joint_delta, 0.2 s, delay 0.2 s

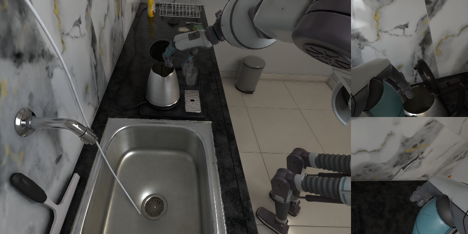R joints 146 10 -82 68 -105 90 -123, 858 118 1278, 0 0 -100, 100 0 0, 119, tips 21 -14 152, 30 130 154, 6 130 155. L joints 12 128 19 125 61 -70 127, 704 414 1075, 35 2 -94, -52 -83 -21, 37, tips 21 -29 153, 30 -86 155, 6 -86 154. Torso joints 349. Camera 201 942 1513, 47 -50 -72, -70 -72 4

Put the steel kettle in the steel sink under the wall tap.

L445511501489463523539498t500500500i500501500m500501500
